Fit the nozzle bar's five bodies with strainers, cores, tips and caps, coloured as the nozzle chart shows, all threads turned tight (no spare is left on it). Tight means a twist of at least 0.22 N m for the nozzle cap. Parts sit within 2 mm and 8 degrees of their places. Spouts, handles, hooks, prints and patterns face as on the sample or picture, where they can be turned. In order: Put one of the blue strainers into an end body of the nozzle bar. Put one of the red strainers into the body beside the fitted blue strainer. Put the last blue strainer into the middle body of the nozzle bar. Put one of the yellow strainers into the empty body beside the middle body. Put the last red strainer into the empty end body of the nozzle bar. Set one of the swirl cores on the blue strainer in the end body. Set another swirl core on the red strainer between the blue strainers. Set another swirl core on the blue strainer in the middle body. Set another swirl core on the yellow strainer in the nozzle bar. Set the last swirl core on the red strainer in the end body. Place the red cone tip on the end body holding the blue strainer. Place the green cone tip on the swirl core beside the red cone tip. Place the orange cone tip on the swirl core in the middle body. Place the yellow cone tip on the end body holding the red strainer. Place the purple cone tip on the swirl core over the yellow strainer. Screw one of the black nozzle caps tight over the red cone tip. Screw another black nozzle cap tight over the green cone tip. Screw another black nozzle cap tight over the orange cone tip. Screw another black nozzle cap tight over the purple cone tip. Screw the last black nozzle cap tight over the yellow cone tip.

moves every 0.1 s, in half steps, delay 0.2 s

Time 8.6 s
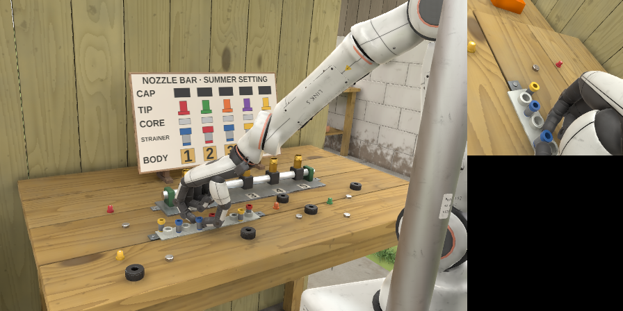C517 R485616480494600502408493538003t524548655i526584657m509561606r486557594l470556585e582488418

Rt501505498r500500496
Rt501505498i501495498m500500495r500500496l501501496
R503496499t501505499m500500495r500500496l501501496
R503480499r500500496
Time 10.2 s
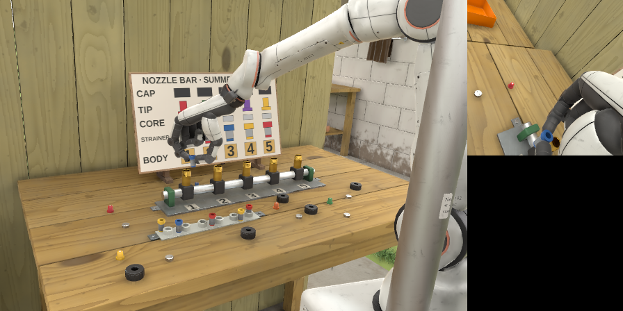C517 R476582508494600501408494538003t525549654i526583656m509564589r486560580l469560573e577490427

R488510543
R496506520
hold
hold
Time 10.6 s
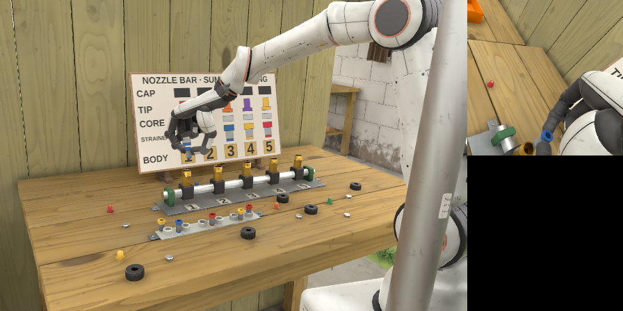C517 R473584520494600501408494538003t525549654i526583656m509564589r486560580l469560573e572493435

hold
hold
hold
R503496497
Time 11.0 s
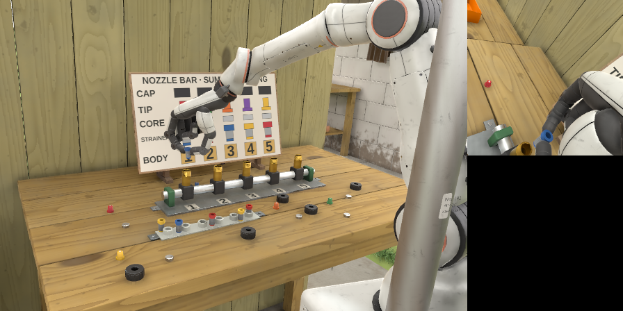C517 R473584520493600501408493538003t525549654i526583656m509564589r486560580l469560573e572493434

hold
hold
hold
R501510498500498500500
R498522499
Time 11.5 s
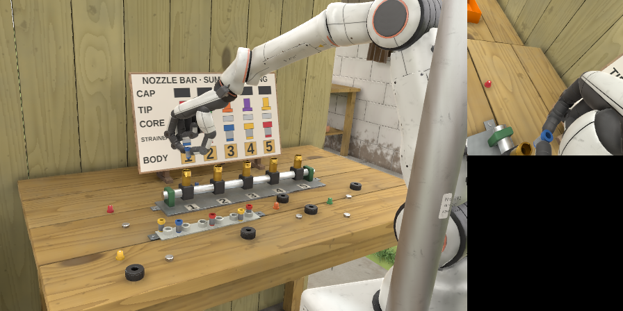C517 R473584520493600502408493538003t525549654i526583656m509564589r486560580l469560573e573493434

R498530499
R498532499502500501500
R500532500
R503526499
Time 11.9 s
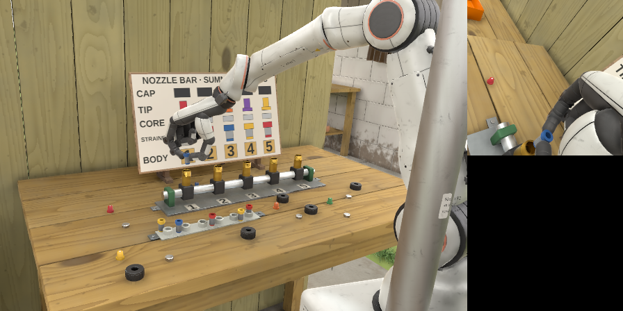C517 R472590520494600502407493537003t525549654i526583656m509564589r486560580l469560573e571494436

R503520499
R503514499t501503499i501496498r500501499
R503506499t500501500i500499500r500501500
Rt500499500i500501500r500499500
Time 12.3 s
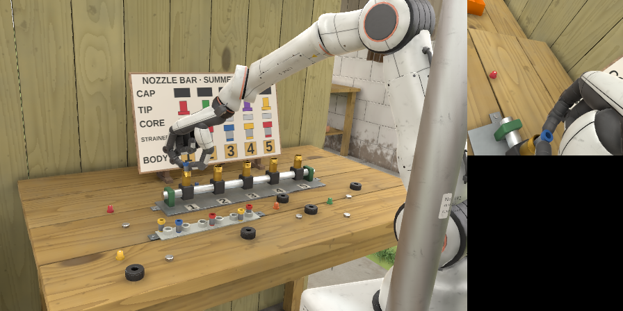C517 R472595520493600502408493537003t525549654i526583656m509564589r486560580l469560573e570495437

R503498499t500499500i500501500r500499500
Rt500498500i500502500
Rt500497500i500502500
Rt500497500i500503500
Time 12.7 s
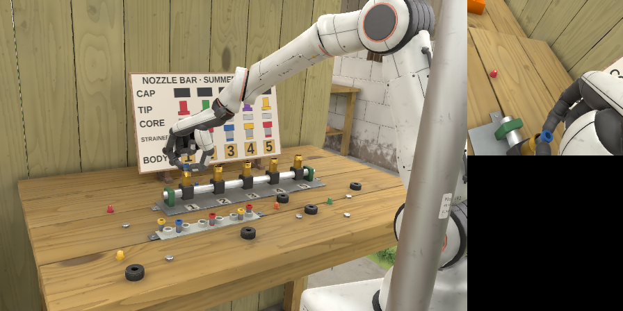C517 R472596520493600502408493537005t525548654i526585657m509564589r486559580l469560573e570495437

Rt500497500
hold
Rt500498500
Rt500499500
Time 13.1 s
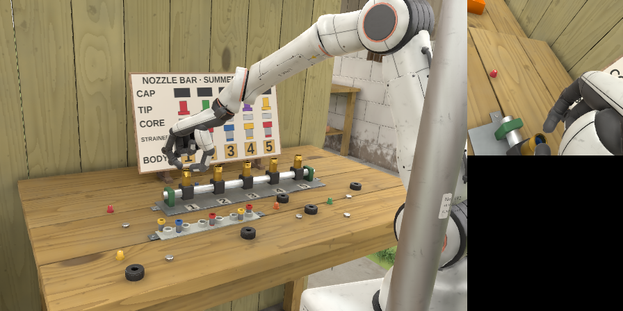C517 R472596520493600502408493537009t525545654i526588657m509564589r486559580l469560573e570495437

R503494497t500498500i499502499m500500501r500500501l500500501
R510480496t500499501i499502500m500499507r500497504l500500504
R521464492500502500500i499502500m500497510r500498508l501497507
R549470482500504500500m500498511r500499506l501498504
R578490470500508500500i500501500m500500508r500500504l501497506
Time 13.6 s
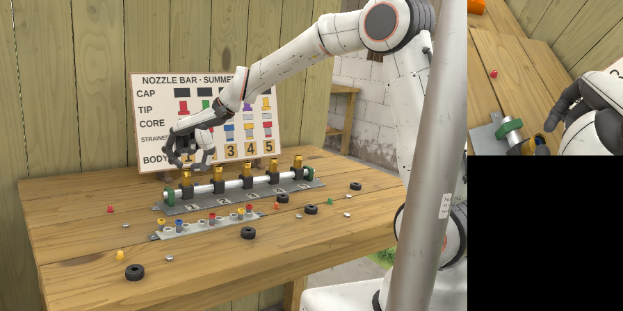C517 R472595520493600502408493537012t525543654i525589656m509563591r486559581l469559574e570494436

R594508464500508500500m500500503r500500503l501498504
R594520462498508499500m500500503l501498504
R594528462498508499500m500500503r500500503l500500503
R594532464499508497500r500500503l500500502
